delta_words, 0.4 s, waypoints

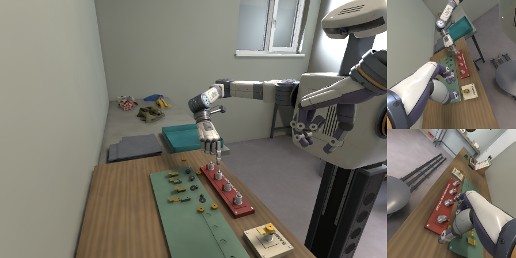R 74 377 709, 0 100 -7, 33 -6 -94, 71, tips 15 -12 123, 16 105 124, 6 43 75, -10 41 66, -22 39 59. L 251 164 365, 0 100 0, 54 0 -84, 25, tips 15 -27 124, 24 -67 125, 6 -67 125, -10 -40 66, -21 -39 59. Base. Camera 457, 0 35 94, 100 0 0

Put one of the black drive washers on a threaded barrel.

R left 10 up 8 near 14 tipleft 1 close 12t500508502i499490502m500500500r500500500l500500499 L tipaway 0 open 1t500501501i500499500m500499500r500500499l500500500 B500500500
